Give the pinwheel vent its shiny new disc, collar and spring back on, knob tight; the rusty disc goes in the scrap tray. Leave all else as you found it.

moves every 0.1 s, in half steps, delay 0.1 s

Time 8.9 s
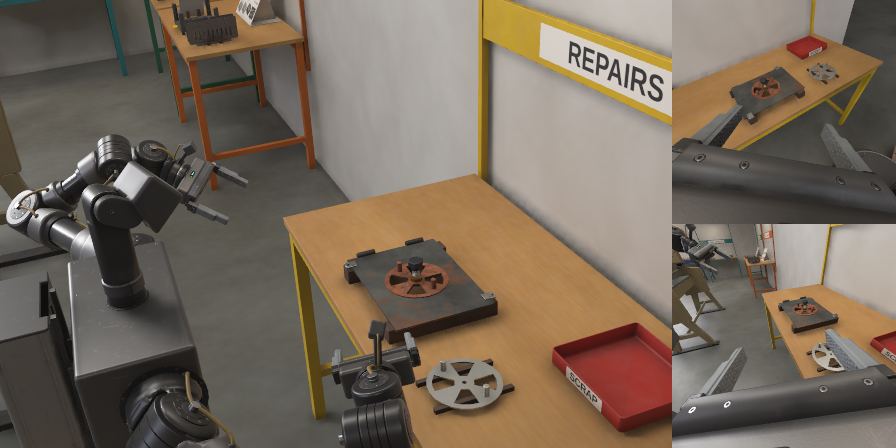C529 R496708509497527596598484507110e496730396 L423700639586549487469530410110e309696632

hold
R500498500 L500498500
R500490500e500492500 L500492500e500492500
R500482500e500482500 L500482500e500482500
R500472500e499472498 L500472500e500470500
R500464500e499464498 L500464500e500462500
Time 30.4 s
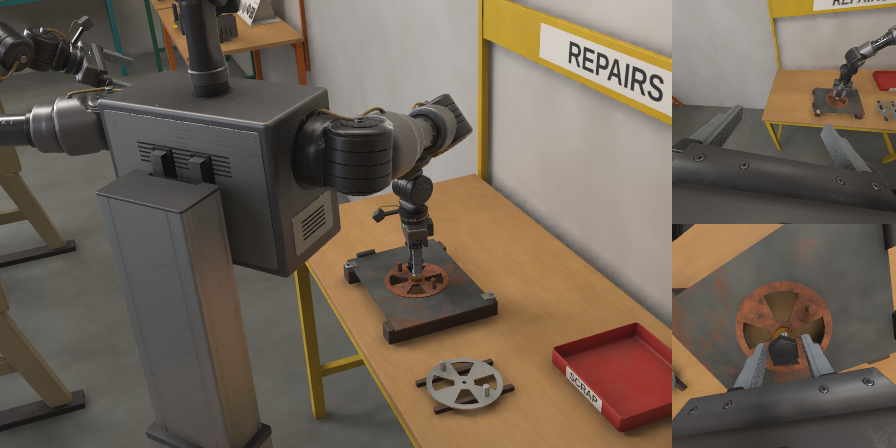C529 R525758650500600500491500600048e537648604 L372630668575549545534530411110e289626589

R500500500500574500500
R500500500500610500500
R500500500500624500500
R502500499500626500500
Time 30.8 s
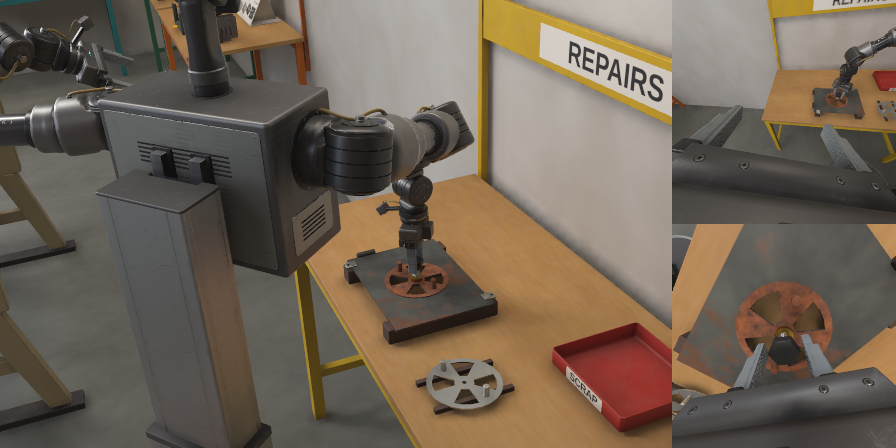C529 R525758650500600500553500585048e538653602 L372630668575549545534530411110e289626589

R502500499500626500500
R500500500500624500500
R500502500500624500500
R500500500500624500500
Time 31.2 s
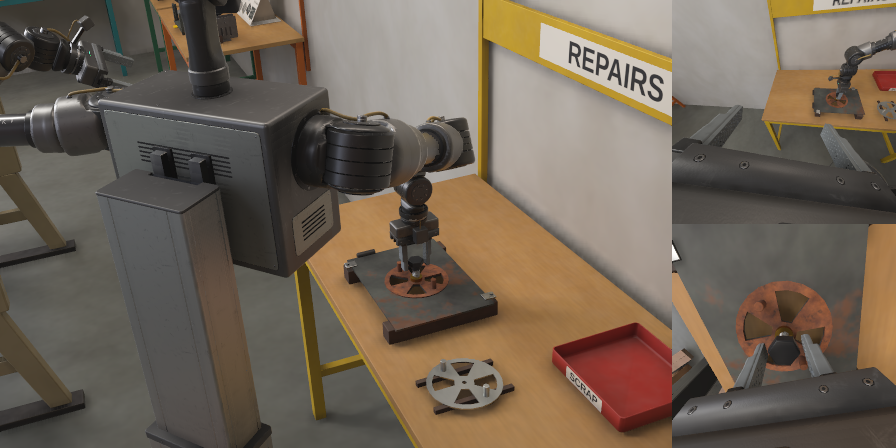C529 R525758650500600500597500525048e539657600 L372630668575549545534530411110e289626589

R500500500500626500500
R500500500500626500500
R500500500498626501500
R500500500500626500500
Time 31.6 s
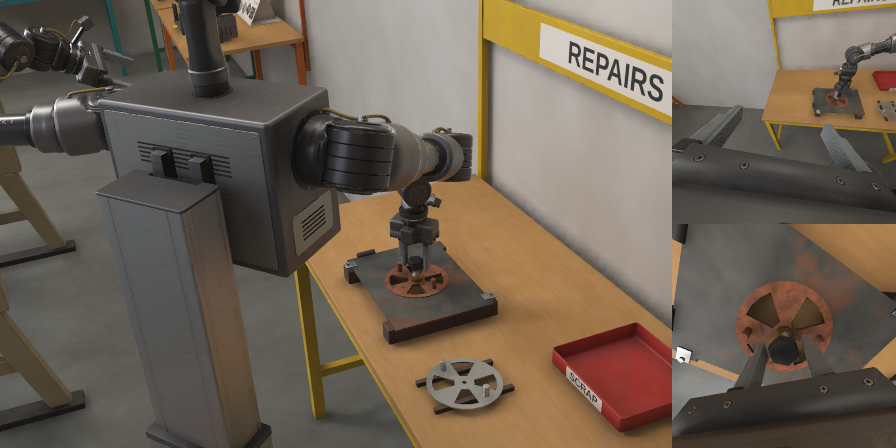C529 R525758650500600500575500433048e539664597 L372630668575549545534530411110e289626589

R499500498500626500500
R502500499500624500500
R502500499500624500500
R500500500500626500500
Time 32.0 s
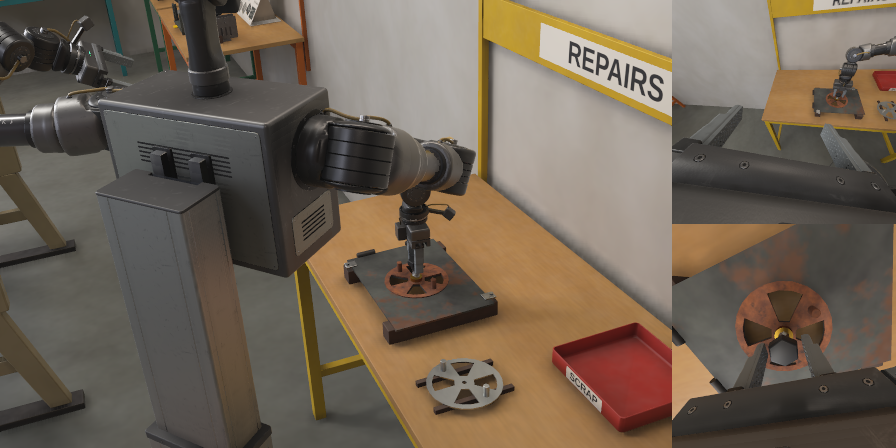C529 R525758650500600500497500400048e538668595 L372630668575549545534530411110e289626589

R500500500498626501500
R500500500498626501500
R500500500500624500500
R499500498499624498500
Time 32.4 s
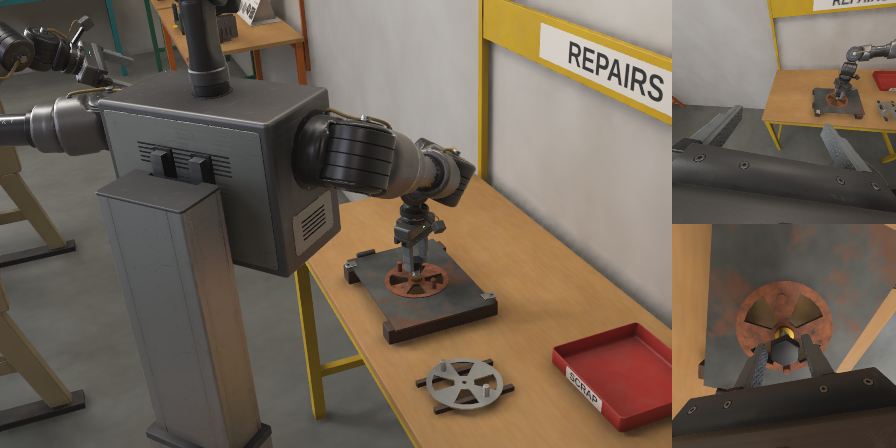C529 R525758650500600500421500438048e536673593 L372630668575549545534530411110e289626589

R500500500500624500500
R498500501500626500500e492512496
R502502499500626500500
R500500500500600500460
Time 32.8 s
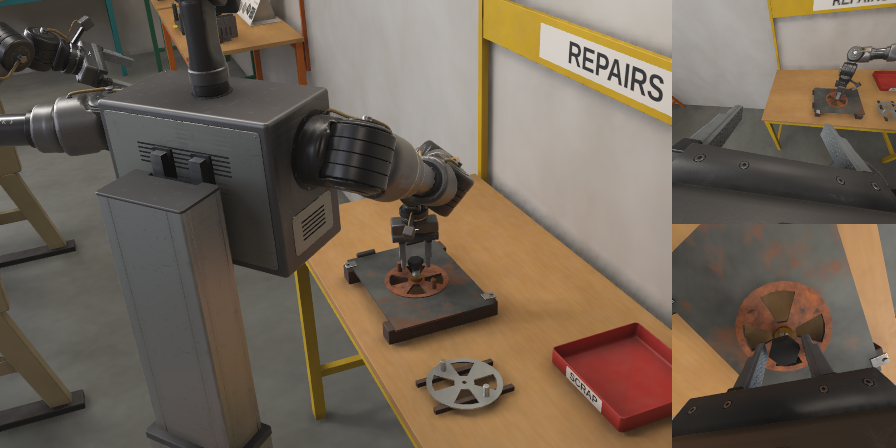C529 R525758650500600500402500520048e535675592 L372630668575549545534530411110e289626589

R500502497500554500460
R500498500500516500460
R500500500500500500490
R500498500500472500490
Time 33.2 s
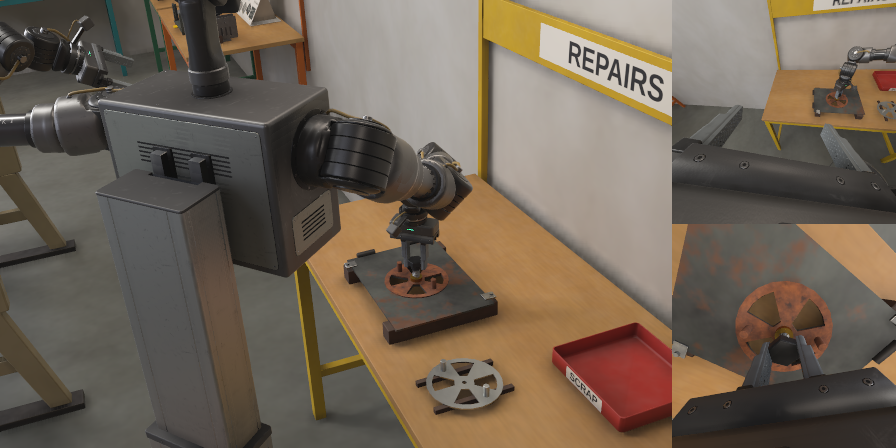C529 R525758650500600500410500543033e534677591 L372630668575549545534530411110e289626589

R500498500500426500490
R500498500500388500500
R500498500500372500500
R500498500500372500500
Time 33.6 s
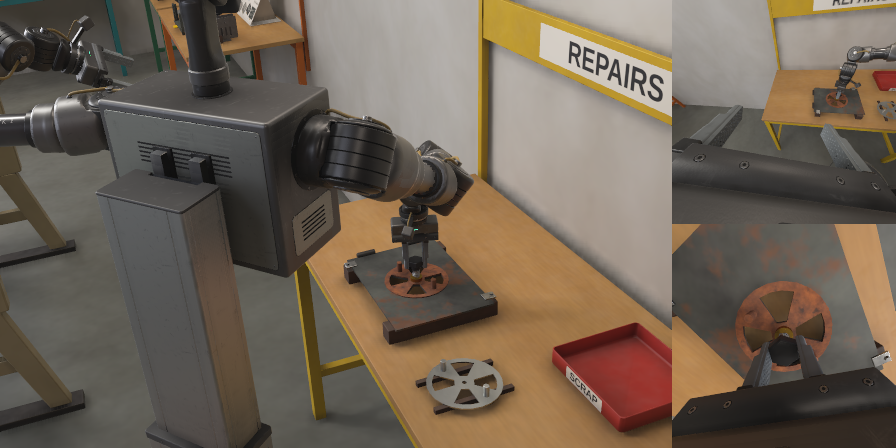C529 R525758650500600500402500479033e535674593 L372630668575549545534530411110e289626589

R500498500500370500500
R500498500500370500500
R500498500500370500500
R500498500500372500500
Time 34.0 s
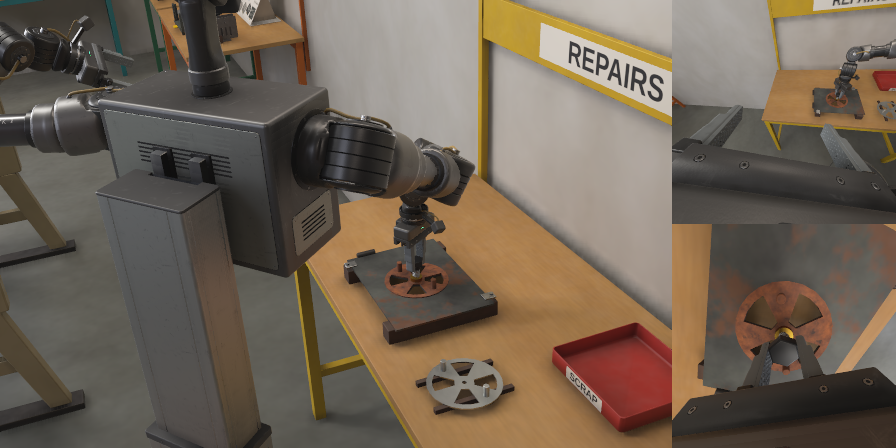C529 R525758650500600500455500411033e537670594 L372630668575549545534530411110e289626589

R500498500500370500500
R500498500500372500500
R500498500500372500500
R500498500501372502500
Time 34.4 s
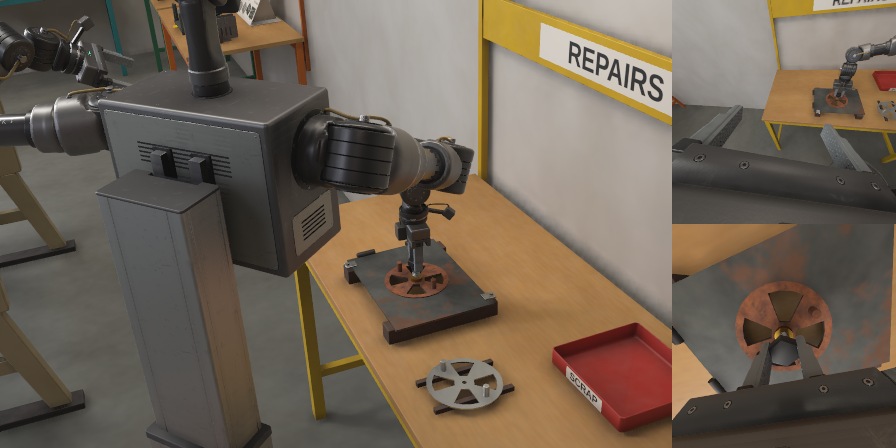C529 R525758650500600500541500409033e538666596 L372630668575549545534530411110e289626589

R500498500501370502500
R500498500501370502500e507470512
R499498498501370502500
R499498498501370502500
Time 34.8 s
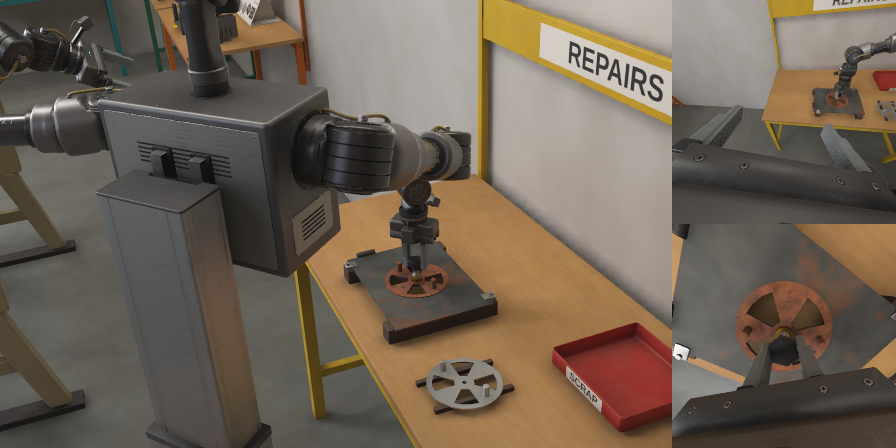C529 R525758650500600500597500475033e539661599 L372630668575549545534530411110e289626589

R499498498500372500500
R500498500500372500500
R500498500500370500500
R500498500500370500500
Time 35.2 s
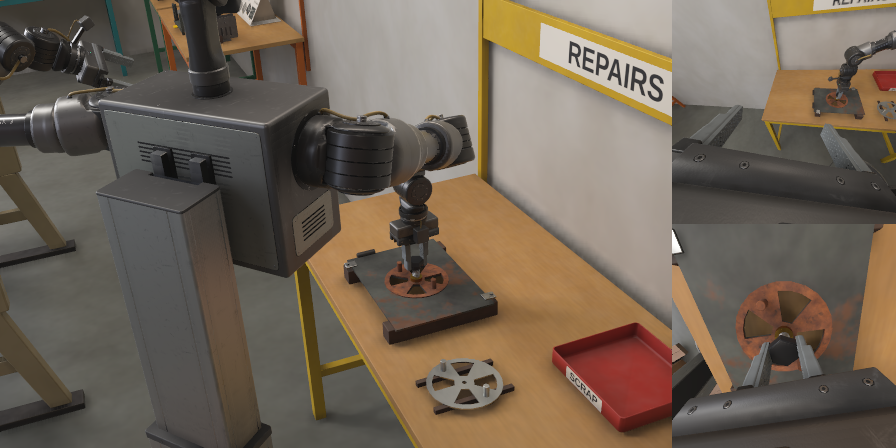C529 R525758650500600500580500560033e538655601 L372630668575549545534530411110e289626589

R502498499500372500500
R502498499500372500500
R502498499500372500500
R502498499500396500500
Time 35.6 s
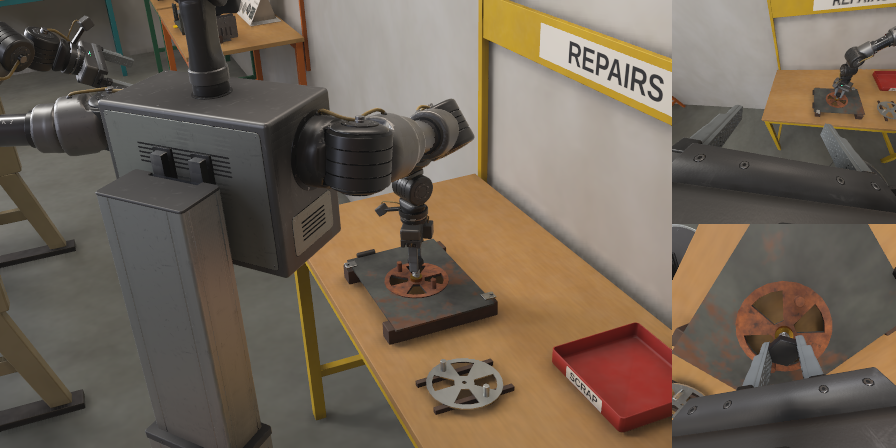C529 R525758650500600500503500600033e537649604 L372630668575549545534530411110e289626589

R502498499500446500500
hold
hold
hold
